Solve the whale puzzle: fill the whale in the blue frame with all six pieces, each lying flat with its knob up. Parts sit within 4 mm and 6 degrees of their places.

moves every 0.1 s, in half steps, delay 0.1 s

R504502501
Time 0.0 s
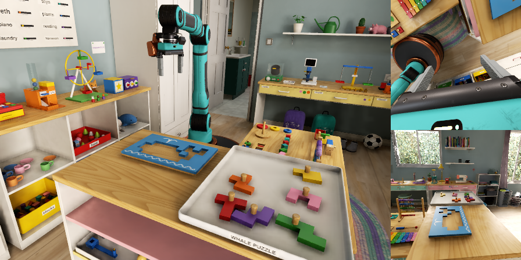C521 R477544523500600500438500422110

B500503502
B500513508
R502502499 B499526516
B498539524
B496549530
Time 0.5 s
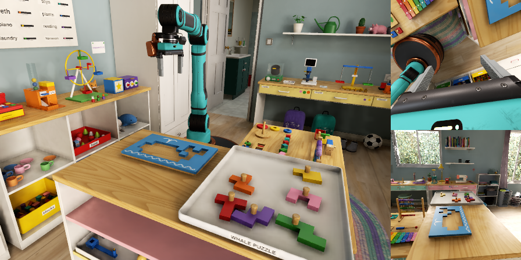C521 R477544517500600500440500420110

B495558535
B494564539
B494568542
B495568543
B496566542
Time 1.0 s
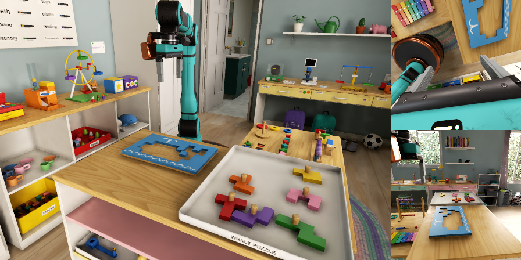C521 R480544485500600500451500413110

B497561539
B497554534
B498544528
B499532521
B499519512
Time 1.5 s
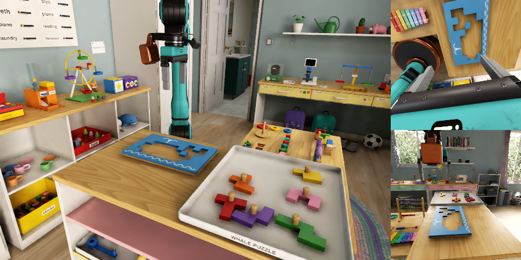C521 R486545457500600500462500407110

hold
hold
hold
hold
R514508485500498500460
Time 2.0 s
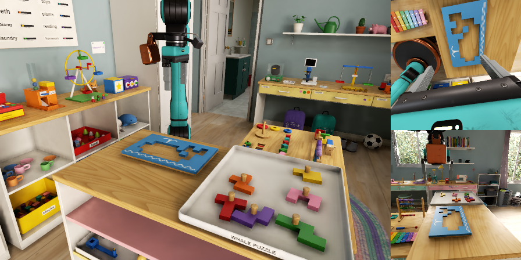C521 R487544454500600500463500407110

R528514470500494502460
R549526444501482506460
R564536421503468511464
R574544405504450515500
R578548398504434519500
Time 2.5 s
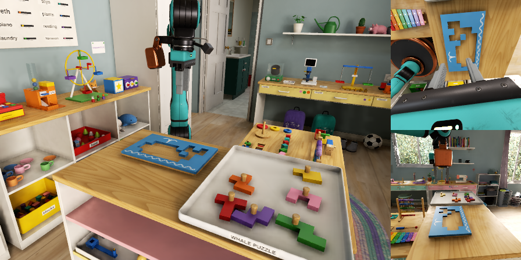C521 R494548446497600501473500404040

R579548396501424523500
R579546394498420524500
R581546394496418526500
R582546392494418525500
R582544390490418524500
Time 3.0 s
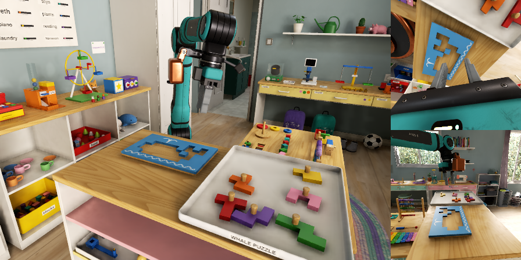C521 R510557425482598495524500403040

R582544390489418522500
R585544389485418521500
R585544389483418519500
R587544387479418518500
R589544388478420515500
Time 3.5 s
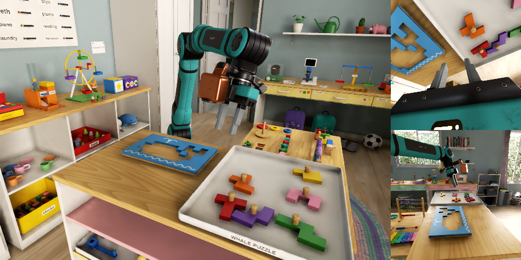C521 R526565403476594475572501431040

R591544386476418513500
R591542386475418510500
R591544386474418506500
R593544389472420504500
R590550390475428500500
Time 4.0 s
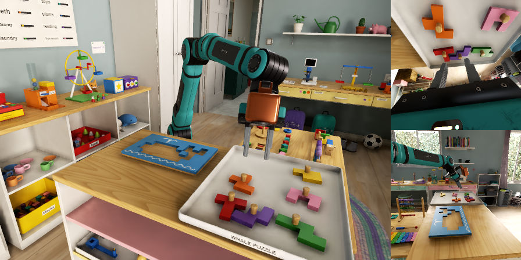C521 R543574381489587451598501479040

R583552395480440499500
R568554407486460499500
R551550424490476498500
R531540448
R518528469
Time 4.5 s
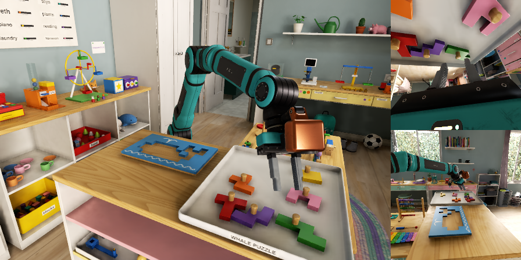C521 R557584363507581442599501512040

R508516485
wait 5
R504502501
hold
hold
R504516491
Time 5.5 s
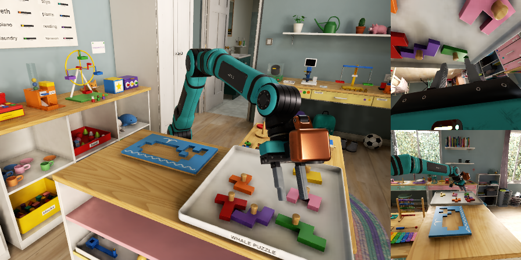C521 R559587360508580441599500513040

R505528481
R507542471
R506546466
R507542471
R506532477
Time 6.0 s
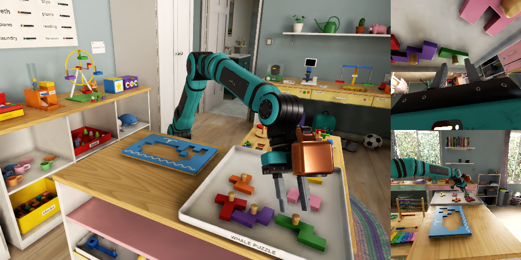C521 R559592356508580441599500513040

R503520486
hold
hold
hold
R502502500500500500460
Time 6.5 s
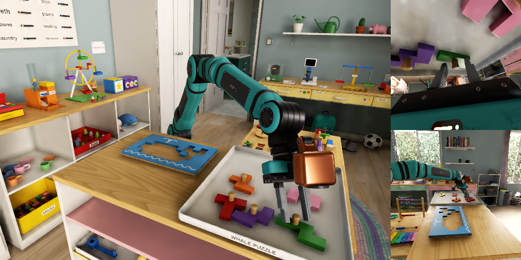C521 R560595353508580441599500513040

hold
hold
hold
R504498501
R504486501
R502466500
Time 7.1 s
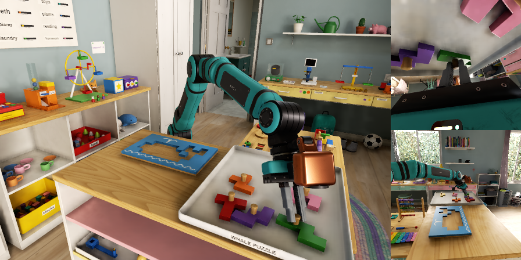C521 R560595353508580441599500513014

R499436504
R493412511
R475408537
R451420566500498502500
R428446594
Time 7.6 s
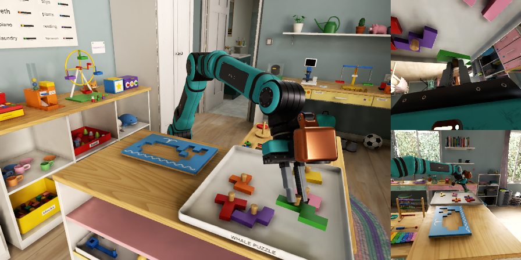C521 R558582356508580441599500513014

R416466609500496500500
R413486615500496500500
R412496617500496500500
R410500618500496500500
R410502618502496500500
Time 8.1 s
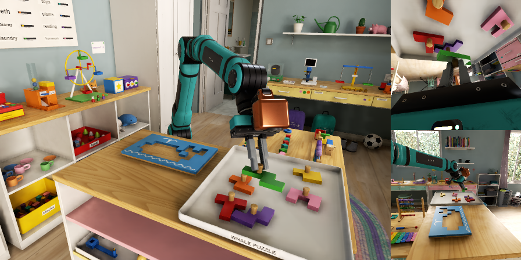C521 R541576376510580441599500516014

R408502618
R408502618502496500500
R410502618
R410502618500496502500
R410502618
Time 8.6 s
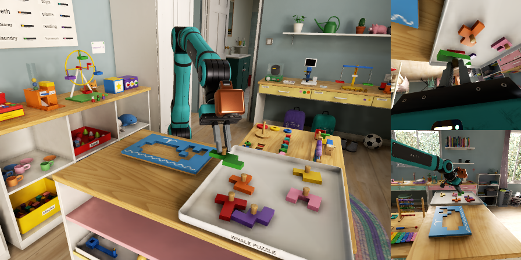C521 R522576399512580441598499519014

R408502618501496502500
R410502618502496500500
R410502618502496500500
R410502618
R410504618502496500500
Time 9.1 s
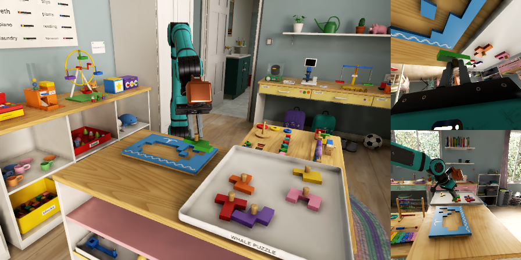C521 R503576422513580441598500521014

R408508616
R411516614
R419530604500498502500
R433546589
R455560559
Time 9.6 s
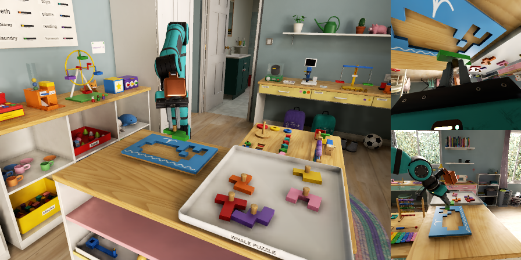C521 R485578444514580441597500523014

R476564533502500500500
R491554512
R498540501
hold
hold
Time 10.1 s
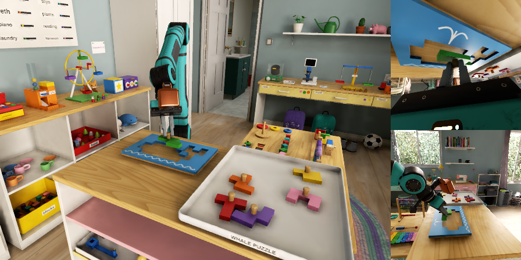C521 R481588450514580442597500524014

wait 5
R502504499
hold
hold
R502504499
R502510499500498500500
R503514497
R503518497
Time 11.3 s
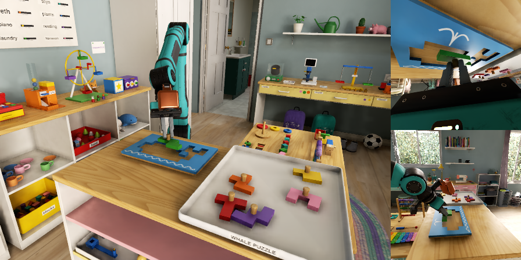C521 R481589449514580442597500524014

R502518499
R502518499502500500500
R502518500
R502518499
R502518499
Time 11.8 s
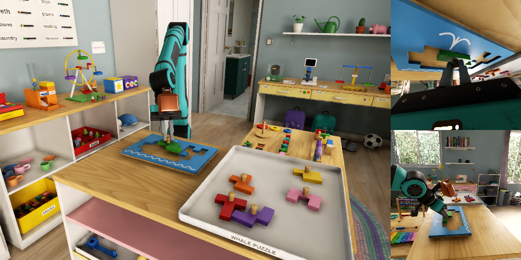C521 R480592449515580442597500524014

R502514499
hold
hold
hold
R502504500500500500526
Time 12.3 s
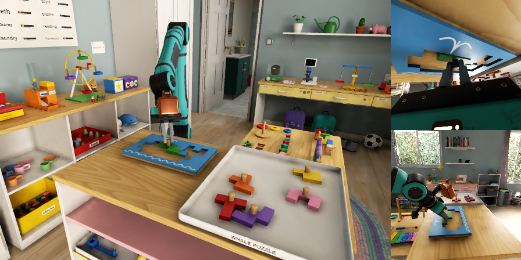C521 R481594449515580442597500524014

hold
hold
R502502499
R502498499
R501484502
R504464501
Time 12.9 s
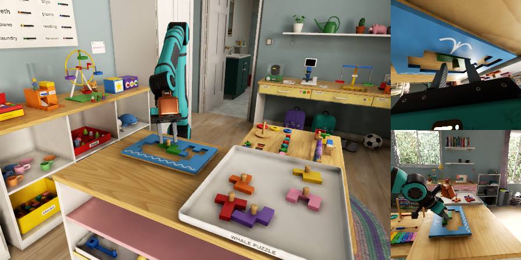C521 R480595449515580442597500524040

R512438493500498500500
R525426471500496500500
R544434437500490500500
R562452406500486500500
R573474384500480500500
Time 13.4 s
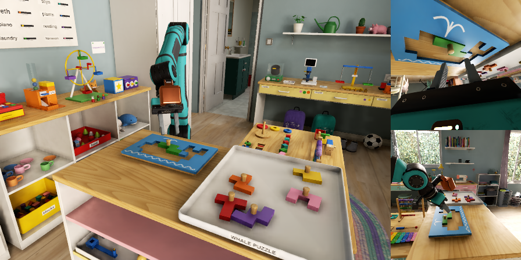C521 R483584446516580442596500526040

R580488375500478500500
R580496373500476500500
R580500371500476500500
R580502371500476500500
R580504371500476500500
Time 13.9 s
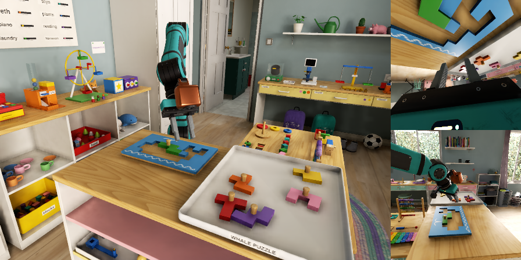C521 R498580423524581446592500540040

R580504373498476500500
R580504373498476500500
R581502376498474500500
R580502373498476500500
R581506376500476500500
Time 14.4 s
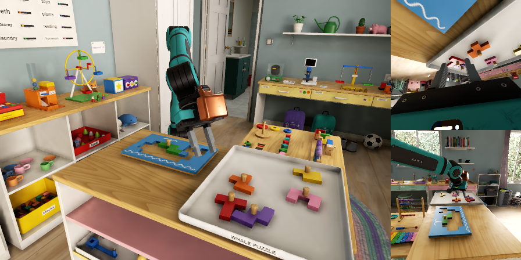C521 R513580398532581450584500554040

R581510378500476500500
R577516387500480500500
R568522399499484498500
R557526419
R544528439
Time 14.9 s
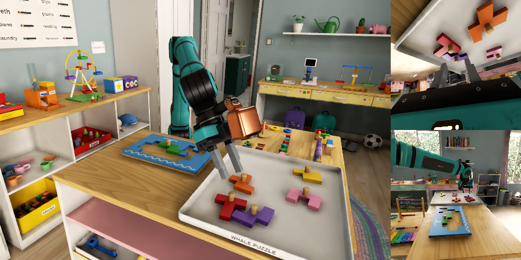C521 R529582375539581456575500566040

R530524460
R520518478
R511512490
hold
hold
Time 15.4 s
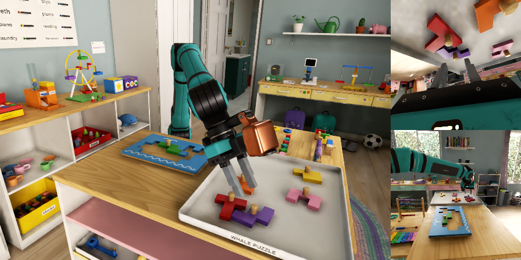C521 R534586366540580456574500568040

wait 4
R501500502
hold
hold
hold
R510514492
R516528485
R524542479
R525548475
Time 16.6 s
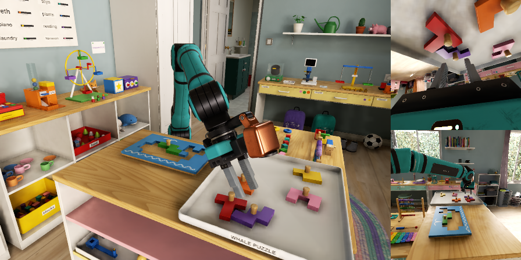C521 R535588366540580456574500568040

R522542478
R518534484
R513520491
hold
hold
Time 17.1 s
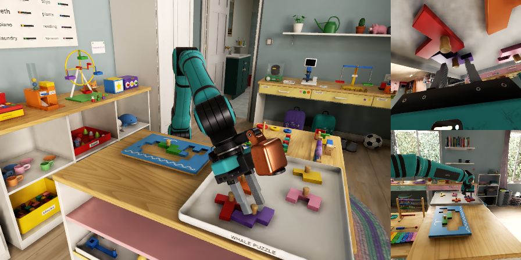C521 R539595362540580456574500568040

hold
hold
R502502500500500502460
hold
hold
R502502500500500500500
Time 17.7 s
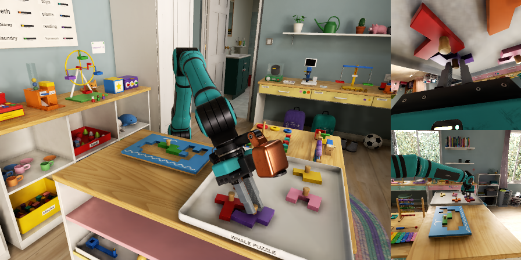C521 R539595361540580456574500568015

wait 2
R502492500
R502474500
R499444504500502500500
R495412511500504500500
R477402534500518500500
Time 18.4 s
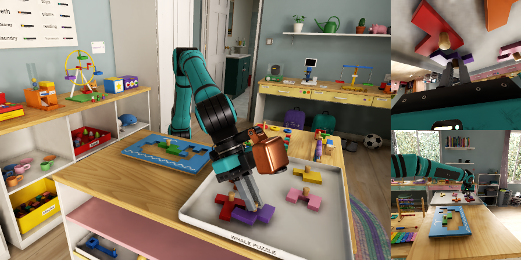C521 R539592361540580456574500568014

R449410568500536500500
R422436601500556500500
R403462621500572502500
R397482629500580502500
R394496633500582502500
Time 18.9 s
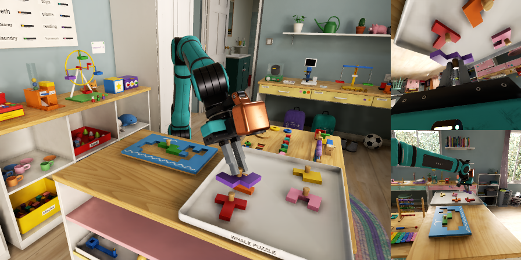C521 R528577374529580448588499547014

R393502637500584502500
R392502639500584502500
R392502641500584502500
R391502642500584502500
R391504642501584502500
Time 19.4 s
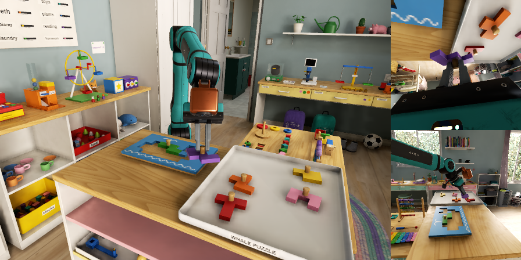C521 R507576400497580440600499493014

R391508644501584502500
R397518638501576502500
R408534626501562502500
R429550600501542502500
R455566565
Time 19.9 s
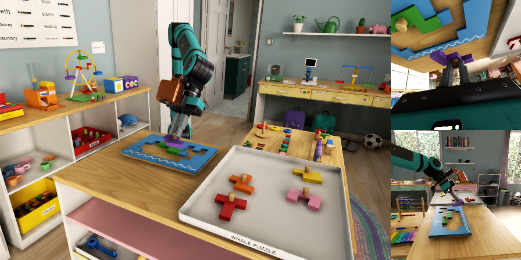C521 R486578427467580450583499444014

R477566534502510500500
R493554513
R499534504
hold
hold
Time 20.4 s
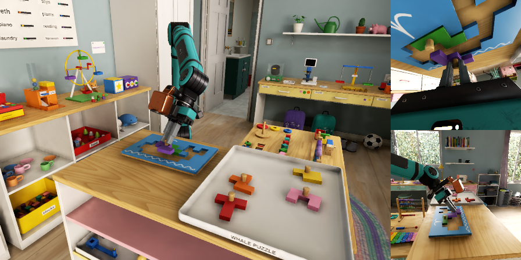C521 R479588435462580454577500436014

hold
hold
R502506499
R502510499
R502514500501500502500
R502516500
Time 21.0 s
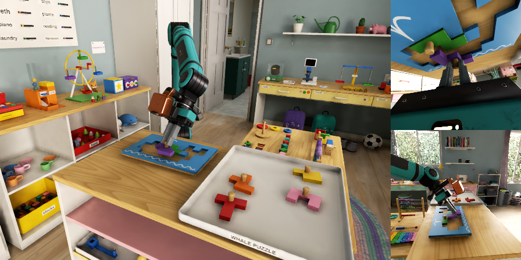C521 R479589435462580454577500436014

R502518500
R502518500
R502518500
R502518500
R502518500
